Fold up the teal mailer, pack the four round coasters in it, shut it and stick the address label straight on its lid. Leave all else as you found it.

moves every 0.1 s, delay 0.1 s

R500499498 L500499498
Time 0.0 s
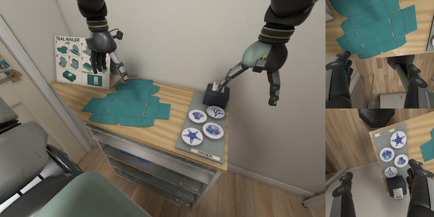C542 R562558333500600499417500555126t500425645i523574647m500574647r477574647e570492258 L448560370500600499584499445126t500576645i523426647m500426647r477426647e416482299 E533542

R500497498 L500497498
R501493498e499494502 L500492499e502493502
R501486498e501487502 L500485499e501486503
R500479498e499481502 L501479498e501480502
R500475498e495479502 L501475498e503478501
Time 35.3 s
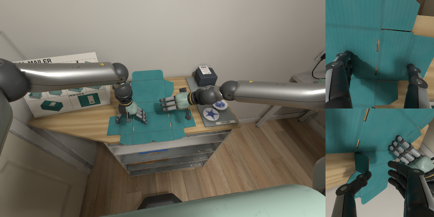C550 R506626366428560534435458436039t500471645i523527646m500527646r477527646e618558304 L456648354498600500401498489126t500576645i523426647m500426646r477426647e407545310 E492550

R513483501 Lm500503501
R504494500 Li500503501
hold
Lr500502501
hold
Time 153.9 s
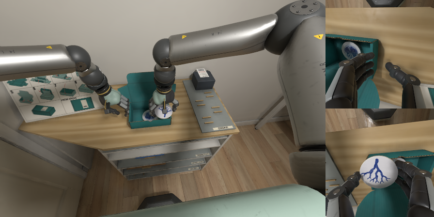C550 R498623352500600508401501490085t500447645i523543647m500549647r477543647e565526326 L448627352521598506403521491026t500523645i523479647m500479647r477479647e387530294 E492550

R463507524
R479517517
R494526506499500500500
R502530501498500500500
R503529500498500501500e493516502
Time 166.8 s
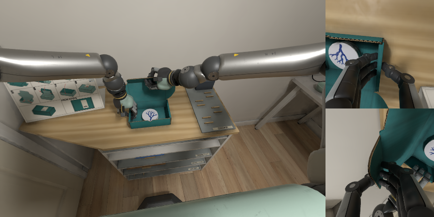C550 R484598378435547560506582443000t500490644i523510647m500506646r477502644e602537316 L455638357507600505401508489004t500511644i523489646m500489646r477489647e402534305 E492550

R503517504523501502500e498538505
R503521507523501502500e492546507
R503525511522501502500t500523488i500487494m500486493r500492496e489554505
R504529512521501502500i500489495e484554504
R504524509516501502500i500493497r500489495
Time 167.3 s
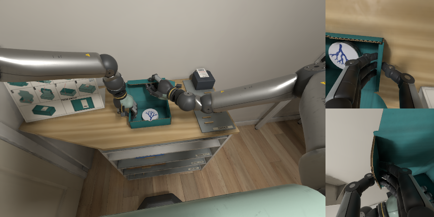C550 R484604381433515573502598482000t500490644i523505645m500505646r477505645e600558318 L455638357507600505401508489004t500511644i523489646m500489646r477489647e403534306 E492550

R504515503508501501500t500523487i500496498r500487493
R505508500i500498499r500485492
hold
hold
R505495490489501499500t500513494i500499500m500494497r500492496 Lt500488494i500507497m500507497r500508497
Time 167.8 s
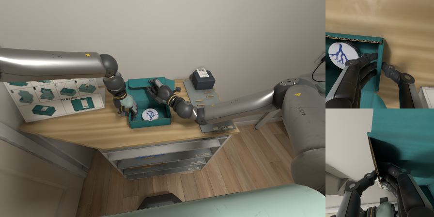C550 R484609383433502574500600498000t500489645i523502644m500504646r477507646e596568319 L456638357507600505401508489004t500511644i523489646m500489646r477489647e403534306 E492550

R505484481480500498500t500501500i500499500m500500501r500500501 Lt500500501i500501500m500501500r500501500
R505480481477499497500t500499500i500501500m500501500r500501500 Lt500501500i500499500m500499500r500499500
R503483488477499497500
R500484492476499497500t500500499i500501499m500501499r500501499e506457496 Lt500500499i500499500m500499500r500499500e501502501
R500485491477499497500t500500499i500501499r500502500e499460498 L499501498t500501500i500499500m500499500
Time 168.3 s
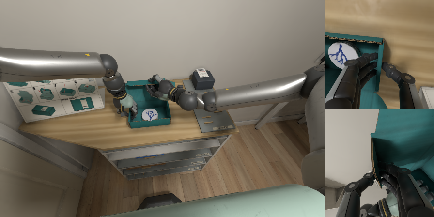C550 R485602376434527570503594467001t500486646i523504645m500505646r477507646e604553316 L455638357507600504401507489007t500513645i523488647m500488647r477488647e402534305 E492550

R502478477484500498500t500496499i500505500m500506500r500505500e504467494 Lt500505500i500495500m500495500r500495500
R508474464491500498500t500491499i500512500m500512500r500509500e512476488 L499496498t500510500i500490499m500491499r500490499
R527481475491500498500t500488500i500516502m500514501r500512501e523483479 L500478498t500513500i500488500m500488500r500486499
R546494496487501498500t500488501i500516502m500515501r500513501e532491471 L500461498501502500500r500490499
R555502509483502499500t500492500e532495469 L492467497506511500500r500495500
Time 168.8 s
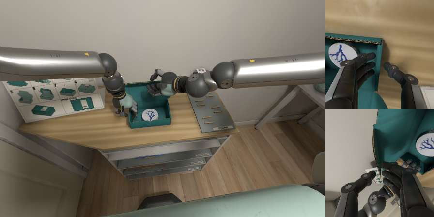C550 R491593365436548560506581442018t500480644i523515645m500515646r477515646e611537309 L455635356507600504401507489023t500520645i523480646m500480646r477479646e402532304 E492550

R555507515481504499500t500496500m500506500r500506500 L483483494510520499500m500498500
R550512519478506498500 L478491493511524498500
R545517523474508498500 L476491494512525498500e468494474
R538523526472510498500i500501500 L476492495513526498500e468496472
R529529526473512498500 L479491497512525498500
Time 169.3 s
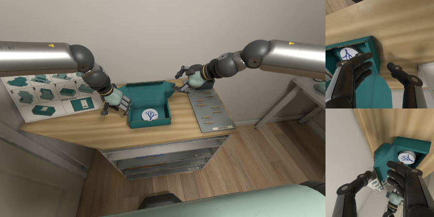C550 R520598374442569543499552415035t500473645i523525647m500525647r477525647e622536298 L446624354513598518404508526034t500526645i523475647m500475647r477474646e387525293 E492550

R516538525475512499500 L479491499512525498500
R505543520479510499500 L479491500512526498500e471512472
R499529511488506499500 L478491503513526498500e473517473
R499508502497502499500 L479492506513525498500
L482491512513525499500
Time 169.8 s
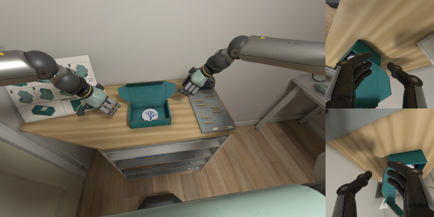C550 R528617384449583521482514403035t500473645i523525647m500525647r477525646e611538309 L435619355529591530428501569034t500527645i523475647m500475647r477474646e370528276 E492550

L484491521512524499500e496509498
L490493535509520499500e506512515
L496496542507514499500e515509526
L500498529504507500500
hold
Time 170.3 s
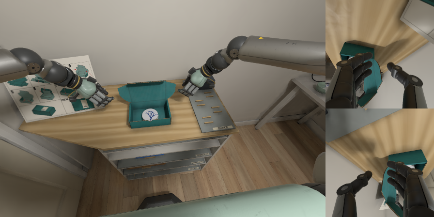C550 R529617384449583521482514403035t500473645i523525647m500525647r477525646e611538310 L429616370544584532460487591034t500527645i523475647m500475647r477474646e370534278 E492550

hold
hold
L500499499
hold
R500501501
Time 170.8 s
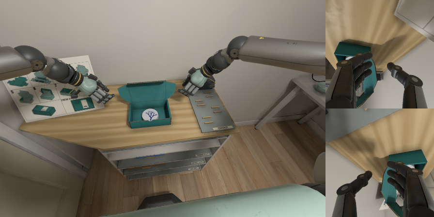C550 R529617384449583522482514403035t500473645i523525647m500525647r477525646e611538310 L429615373544584532461486591034t500527645i523475647m500475647r477474646e371534280 E492550

R501501500
hold
hold
hold
hold
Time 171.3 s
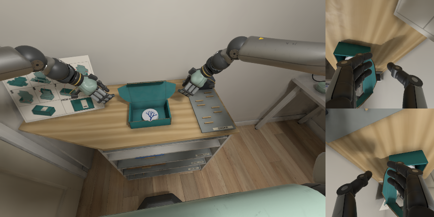C550 R529617384449583521482514403035t500473645i523525647m500525647r477525646e611538309 L429616373544584532461486591034t500527645i523475647m500475647r477474646e371533280 E492550

R486497497 L511499499
R472494494 L521499499500499499500
R466495493e481495513 L524499500
R467497494 L524499501
R480498496 L525498503500500500500
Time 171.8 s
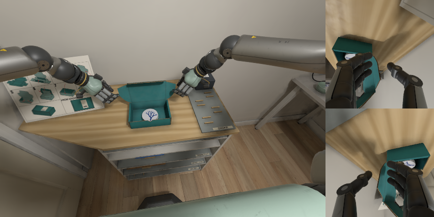C550 R519616383449584521482514403035t500473645i523525647m500525647r477525646e606537313 L436616373545583532460486591034t500527645i523475647m500475647r477474646e373534282 E492550

R494499498 L523499503
L515499501
hold
R500499499
hold
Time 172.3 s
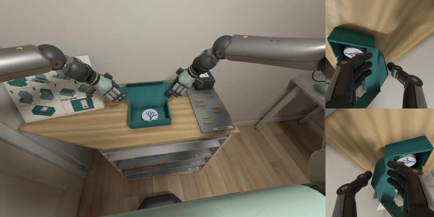C550 R514616382449584521482514403035t500473645i523525647m500525647r477525646e603537314 L445616374544584532460486591034t500527645i523475647m500475647r477474646e376534286 E492550

hold
hold
R501499498 L501499499
L501498499
hold
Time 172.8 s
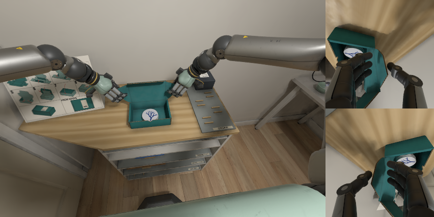C550 R514616382449584521482514403035t500473645i523525647m500525647r477525646e603537314 L445616374545583532460486591034t500527645i523475647m500475647r477474646e377534286 E492550

hold
hold
Rt500503500i500496500m500496500r500497500 Lt500497500i500503500m500503500r500503500
Rt500505500i500495500m500495500r500495500 Lt500496500i500505500m500505500r500504500
Ri500495500m500495500 Lr500504500
Rt500505500i500495500m500495500r500495500 Lt500496500i500505500m500505500r500504500
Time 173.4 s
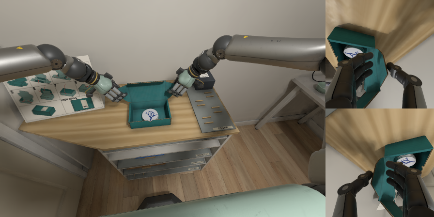C550 R514616382449584521482514403029t500475645i523522647m500522647r477522647e603537314 L445615374545583532460486591029t500524644i523478647m500478647r477477646e377534286 E492550

Rt500505500i500495500m500495500r500495500 Lt500496500i500505500m500505500r500504500
Rt500505500i500495500m500495500r500495500 Lt500496500i500505500m500505500r500504500
Rt500505500i500495500m500495500r500495500 Lt500496500i500505500m500505500r500504500
Rt500505500i500495500m500495500r500495500 Lt500496500i500505500m500505500r500504500
Rt500505500i500495500m500494500r500495500 Lt500496500i500505500m500505500r500504500
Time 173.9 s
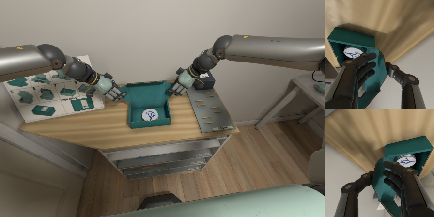C550 R514616382449584521482514403016t500482645i523515647m500515647r477515647e603537314 L445615374545583532460486591017t500519644i523484647m500484647r477482646e377534286 E492550

Rt500505500i500495500m500494500r500495500 Lt500496500i500505500m500505500r500504500
Rt500505500i500495500m500494500r500495500 Lt500496500i500505500m500505500r500504500
Rt500499500i500495500m500494500r500495500 Lt500496500i500505500m500505500r500504500
Ri500495500m500495500r500495500 Lt500496500i500505500m500505500r500504500
Rt500501500i500499500m500499500r500499500 Lt500496500i500505500m500505500r500504500
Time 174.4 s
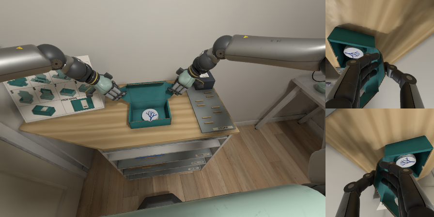C550 R514616382449584521482514403004t500485645i523508647m500507647r477509647e603537314 L445615374545583532460486591005t500514645i523491647m500491647r477488646e377534286 E492550

Rt500512495i500496498m500495497r500496498 Lt500501500i500504500m500504500r500504500
Rt500522490i500492496m500491495r500492496 Lm500501500r500504500
Rt500526486i500488494m500487493r500488494 Lr500505500
Ri500490495r500488494 Lm500502499r500502500
R500498499t500522488i500490495m500485493r500487494 Lt500490496i500505498m500507497r500504498
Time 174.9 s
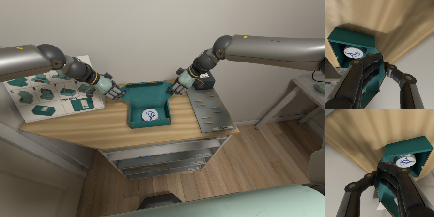C550 R514616382449584521482514403000t500490644i523505645m500506646r477507646e603537314 L445615374545583532460486591004t500515645i523496647m500494647r477492647e377534286 E492550

Lt500480491i500510495m500511495r500508496
Lt500474486i500513493m500514493r500512494
Lt500477487m500514493r500512494
L500499498m500515493
Lt500478488
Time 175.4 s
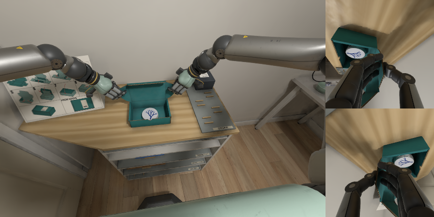C550 R514616382449584521482514403000t500490644i523504645m500506646r477507646e603537314 L445615374545584532460487591000t500511644i523499645m500495646r477493646e377534286 E492550

L500499499
hold
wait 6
R500499496499506501500 L501499496499495499500
R500498491497515502500 L502499491498486497500
R500498486496521503500 L504499488497479496500e493503493
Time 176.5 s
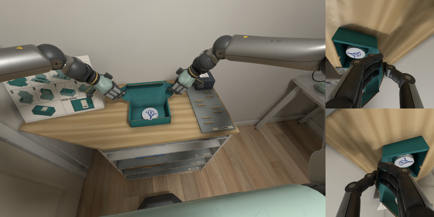C550 R514616382450584522479513403000t500490644i523504645m500506646r477507646e604537314 L445615374544584532458488590000t500511644i523499645m500495646r477494646e376534286 E492550

R499498485496523504500 L504499487497477496500e495500494
R498498486496522505500 L505499487498478496500
R496499488497522505500 L506500488499478495500t500479489i500509496r500513494
R495500488499523506500r500485493e500500500 L507501489500478494500
R494500487500523506500e499500501 L508501490501478494500
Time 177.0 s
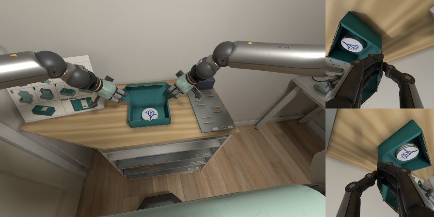C550 R513616376456582536442504419000t500491644i523503645m500506646r477508647e607539312 L448615368535582545425496566000t500510643i523500645m500495647r477493646e373535282 E492550

R493499487500523507500 L509500490502478494500
R492500488501522507500 L510501491503478494500i500508496m500516492r500514493
R492500490502521507500 L511501493504478494500
R491500491502522508500 L511501494504478493500
R490501492502522509500 L511501495505479493500e516499517
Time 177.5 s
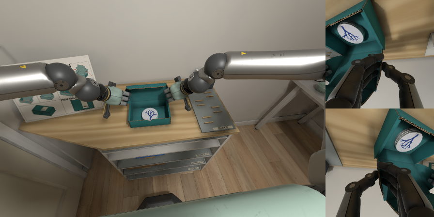C550 R509616371466577554413497450000t500491643i523503644m500506646r477508647e604540315 L452616364522577560405503530000t500510643i523501645m500495647r477493646e374537285 E492550

R489501492503522508500e469499517 L511502495506479493500e521500522
R491500494503517506500t500520489m500485492r500485492e471498515 L509501497505483495500
Re484499508 L505500498
R499499498501502501500
Lt500486493i500505498m500514493r500510495
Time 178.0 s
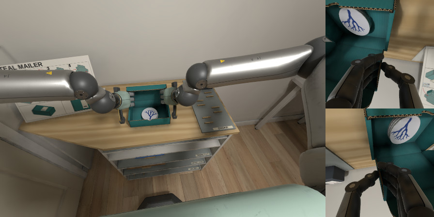C550 R505617368477571567403488479000t500491643i523504645m500506646r477507646e593540321 L457617362509571570401512500000t500510643i523500645m500495647r477494646e382537293 E492550

Lt500488494i500504498m500513493r500509495
R500499499t500517492i500492497m500486493r500487494 Lt500489495i500503498m500512494r500508496
R504499502499491497500t500508496i500496498m500494497r500494497 L495499501498508503500t500495498i500502499m500505498r500504498
R510497505498479492500t500499500i500500499m500501500r500501500 L489498503496521506500t500499500i500500501m500499500r500500501
R515495506499472490500i500500499 L484496503496528508500t500501500i500499500r500499500
